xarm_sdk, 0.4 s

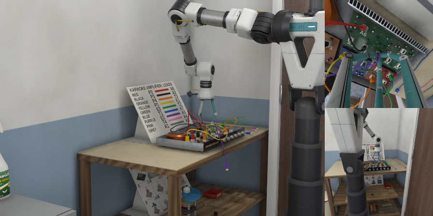R -66 -628 893, 0 -1 -100, -96 -27 0, 3, tips 0 -12 197, 4 4 198, -3 4 198. Base. Camera 1645 1029 1345, -65 -75 -15, -76 65 0
arm.set_servo_cartesian([-66.4, -627.9, 892.8, -180.0, -0.3, -74.1])
arm.set_gripper_position(13)
arm.move_thumb(0.0, -12.3, 197.3)
arm.move_index(4.1, 4.3, 198.1)
arm.move_middle(-2.6, 4.4, 197.5)
base.move(0.0, 0.0, 0.0)

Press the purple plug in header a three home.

arm.set_servo_cartesian([-67.4, -628.5, 900.3, -180.1, -0.3, -74.1])
arm.set_gripper_position(174)
arm.move_thumb(0.0, 13.3, 187.6)
arm.move_index(-26.0, -14.9, 180.1)
arm.move_middle(26.2, -14.9, 180.6)
base.move(0.0, 0.1, 0.0)
